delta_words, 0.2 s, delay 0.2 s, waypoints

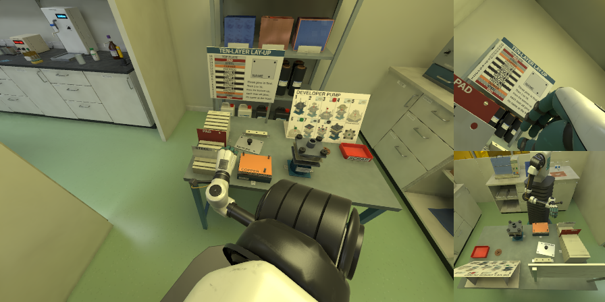R -3 535 500, 18 55 81, 10 -83 55, 7, tips 15 36 125, 21 58 125, 4 57 125, -12 59 122, -28 60 109. Base. Head -52 46. Camera 706, 0 72 70, 100 0 0

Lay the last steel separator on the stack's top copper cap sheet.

R left 74 up 19 away 54 tipnear 16 ccw 1 tipleft 5 close 1t500500500i500500500m500500500r500499499l500500500 B500500500
